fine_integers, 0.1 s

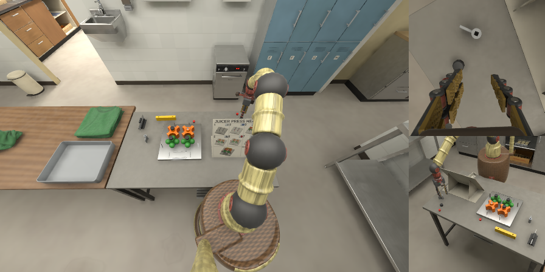R 623 -400 926, -1 1 -100, -71 71 1, 50. Base. Camera 45 160 1739, 51 -20 -84, -37 -93 0
62289,-40043,92626,12057,-28992,-188,5050,0,0,0

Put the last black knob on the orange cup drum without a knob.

63587,-41984,91303,16603,-26712,-98,5051,-6,-7,-1
